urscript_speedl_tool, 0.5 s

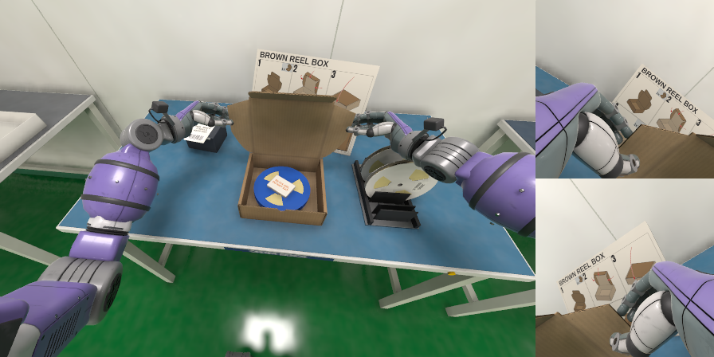R 227 342 456, -85 34 41, 44 -1 90, 23, tips 16 29 124, 21 66 125, 4 68 125, -13 66 122. L -111 344 491, 91 34 22, 24 0 -97, 22, tips 15 -29 124, 21 -65 125, 4 -66 125, -13 -66 122. Base. Camera 556, 0 78 63, 100 0 0

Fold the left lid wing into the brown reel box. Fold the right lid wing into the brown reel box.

speedl(in_tool([-0.001, 0.000, 0.026, 0.00, 0.00, 0.00]), a=5) # right
rq_move(204) # right
set_thumb([0.000, 0.000, -0.001]) # right
set_index([0.000, -0.001, -0.002]) # right
set_middle([0.000, 0.004, -0.001]) # right
set_ring([0.000, 0.000, 0.000]) # right
speedl(in_tool([0.001, 0.000, 0.026, 0.00, 0.00, 0.01]), a=5) # left
rq_move(197) # left
set_thumb([0.000, 0.003, 0.002]) # left
set_index([0.000, 0.000, 0.000]) # left
set_middle([0.000, 0.004, 0.000]) # left
set_ring([0.000, 0.000, 0.000]) # left
set_base([0.000, 0.000, 0.000])
